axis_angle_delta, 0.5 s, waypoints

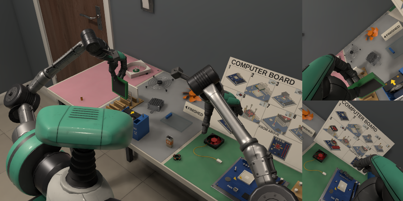R 501 -103 280, -1 0 -100, 100 0 -1, 96, tips 15 -12 123, 21 106 124, 4 106 125, -13 107 122, -28 104 102. L 511 362 241, 1 9 -100, -100 -7 -2, 7, tips 15 -35 124, 24 -57 125, 7 -57 125, -10 -41 57, -22 -42 51. Base. Camera -165 -515 901, 57 59 -58, 70 -71 -3

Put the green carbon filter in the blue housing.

right position: 0.1 0.0 -0.1; rotation: 0.27 -0.94 -0.18 0.3
left position: -1.2 -5.4 -5.8; rotation: 0.80 0.07 0.60 2.8; gripper: 0.0; thumb: 0.2 -1.7 -0.7; index: -0.2 0.9 -0.3; middle: -0.1 0.7 -0.4; ring: 0.0 -0.1 -0.1; little: 0.0 0.0 0.0
base: 0.0 0.0 0.0
